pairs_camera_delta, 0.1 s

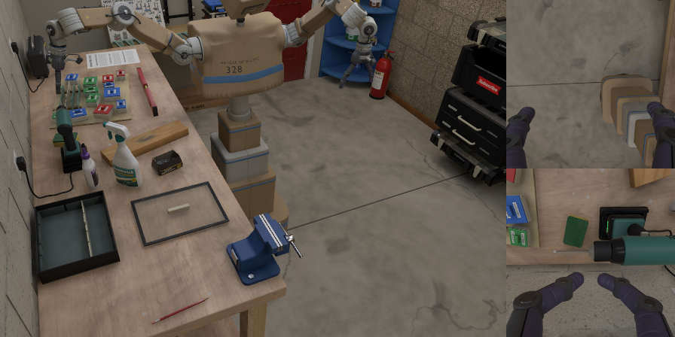R -765 -313 1632, -24 82 52, 36 57 -74, 15, tips 0 -16 146, 0 16 147. L 437 -364 1757, -2 78 63, -92 23 -32, 126, tips 0 75 146, 0 -74 147. Base. Camera 1965, 2 -78 -63

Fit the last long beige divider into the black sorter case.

R: position x=+1 y=+2 z=-2 rotation rx=+0.2 ry=+0.0 rz=+0.1 grip=+1 index index_x=+0 index_y=+0 index_z=+0 | L: position x=+0 y=+2 z=-1 rotation rx=+0.1 ry=+0.0 rz=+0.1 | base forward=-50 left=+0 turn_left=+0.1
